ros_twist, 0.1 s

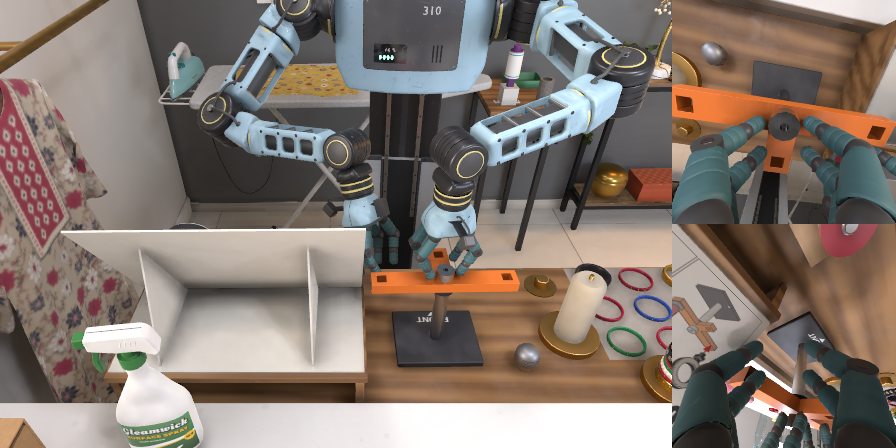R 459 -44 153, 38 28 -88, -84 51 -20, 42, tips 19 -29 131, 19 29 131, -19 29 131, -19 -29 131. L 487 73 187, 0 0 -100, 27 -96 0, 38, tips 19 27 131, 19 -27 131, -19 -27 131, -19 27 131. Base. Camera 1148 -25 780, -78 -11 -61, -12 99 -2

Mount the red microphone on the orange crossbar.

right_twist: {linear: {x: 0.000, y: 0.000, z: 0.000}, angular: {x: 0.00, y: 0.00, z: 0.00}}
right_gripper: {position: 0.041}
right_thumb: {thumb_x: 0.000, thumb_y: 0.000, thumb_z: 0.000}
right_index: {index_x: 0.000, index_y: 0.000, index_z: 0.000}
right_middle: {middle_x: 0.000, middle_y: 0.000, middle_z: 0.000}
right_ring: {ring_x: 0.000, ring_y: 0.000, ring_z: 0.000}
left_twist: {linear: {x: 0.023, y: -0.031, z: -0.002}, angular: {x: 0.00, y: 0.01, z: 2.02}}
left_gripper: {position: 0.038}
left_thumb: {thumb_x: 0.000, thumb_y: 0.000, thumb_z: 0.000}
left_index: {index_x: 0.000, index_y: 0.000, index_z: 0.000}
left_middle: {middle_x: 0.000, middle_y: 0.000, middle_z: 0.000}
left_ring: {ring_x: 0.000, ring_y: 0.000, ring_z: 0.000}
cmd_vel: {linear: {x: 0.000, y: 0.000}, angular: {z: 0.00}}
